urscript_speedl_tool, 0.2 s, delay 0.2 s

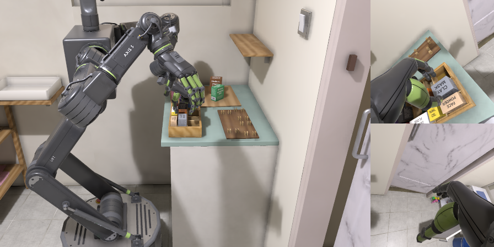R -5 365 903, 0 100 0, 87 0 -49, 96, tips 15 -12 123, 21 106 124, 4 106 125, -13 107 122, -28 104 102. L -7 599 1309, -1 100 1, -100 -1 6, 46, tips 15 -16 125, 24 -77 126, 6 -77 125, -10 -40 66, -22 -39 59. Base. Camera 708, 0 45 89, 100 0 0

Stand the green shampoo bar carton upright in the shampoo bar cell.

speedl(in_tool([0.002, -0.001, -0.001, 0.00, 0.00, 0.00]), a=5) # right
rq_move(0) # right
set_thumb([0.000, 0.000, 0.000]) # right
set_index([0.000, 0.000, 0.000]) # right
set_middle([0.000, 0.000, 0.000]) # right
set_ring([0.000, 0.000, 0.000]) # right
set_little([0.000, 0.000, 0.000]) # right
speedl(in_tool([-0.212, -0.058, -0.040, 0.00, -0.02, 0.45]), a=5) # left
rq_move(127) # left
set_thumb([0.000, 0.000, 0.000]) # left
set_index([0.000, 0.000, 0.000]) # left
set_middle([0.000, 0.000, 0.000]) # left
set_ring([0.000, 0.000, 0.000]) # left
set_little([0.000, 0.000, 0.000]) # left
set_base([0.000, 0.000, 0.00])
